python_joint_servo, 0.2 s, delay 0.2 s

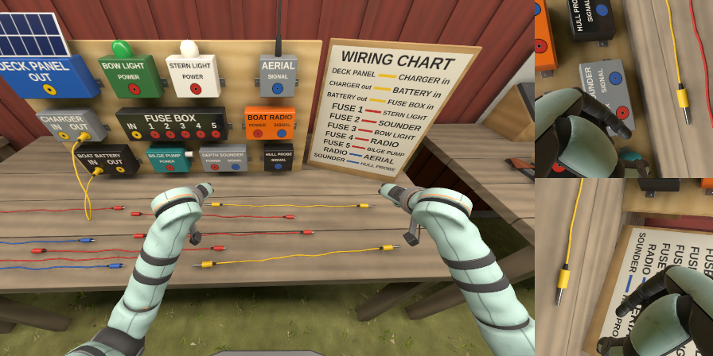R joints 17 40 2 122 45 -90 -2, 515 -365 130, 40 -58 -71, 82 57 0, 15, tips 13 20 104, 13 59 106, 5 36 62. L joints 27 12 -13 123 25 -109 4, 517 213 130, 41 58 -71, -82 57 0, 16, tips 13 -20 104, 13 -59 105, 5 -37 62. Torso joints 234. Base. Head 0 36. Camera 149 6 563, 72 -1 -69, 0 -100 1
right.servo_j([0.299, 0.692, 0.028, 2.124, 0.788, -1.564, -0.030])
right.gripper.move(0.015)
right.move_thumb(0.013, 0.020, 0.104)
right.move_index(0.013, 0.059, 0.106)
right.move_middle(0.005, 0.036, 0.062)
left.servo_j([0.474, 0.217, -0.232, 2.153, 0.429, -1.896, 0.070])
left.gripper.move(0.016)
left.move_thumb(0.013, -0.020, 0.104)
left.move_index(0.013, -0.059, 0.105)
left.move_middle(0.005, -0.037, 0.062)
torso.move(0.234)
base.move(0.000, 0.000, 0.000)
head.move(-0.002, 0.631)

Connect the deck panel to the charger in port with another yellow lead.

right.servo_j([0.411, 0.504, -0.092, 1.961, 0.435, -1.677, 0.212])
right.move_middle(0.005, 0.037, 0.062)
left.servo_j([0.577, 0.191, -0.365, 1.889, 0.213, -1.935, 0.417])
left.gripper.move(0.015)
head.move(-0.005, 0.628)
